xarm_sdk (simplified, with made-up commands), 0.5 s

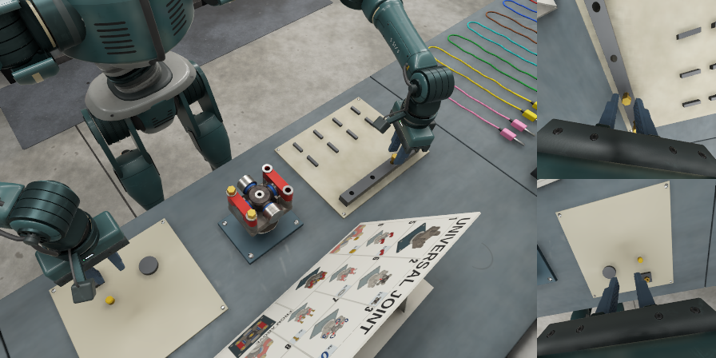R 429 -291 117, 1 0 -100, 0 -100 0, 27. L 552 347 55, 0 0 -100, -86 51 1, 27. Base. Camera 761 -211 716, -43 35 -83, 62 78 1
right.set_servo_cartesian([428.8, -291.4, 116.6, 179.9, -0.4, 0.3])
right.set_gripper_position(212)
left.set_servo_cartesian([551.7, 347.3, 55.4, 179.7, 0.1, -120.5])
left.set_gripper_position(208)
base.move(0.0, 0.0, 0.0)

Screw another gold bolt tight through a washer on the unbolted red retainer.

left.set_servo_cartesian([552.4, 346.5, 50.2, 179.8, 0.1, -120.0])
left.set_gripper_position(77)
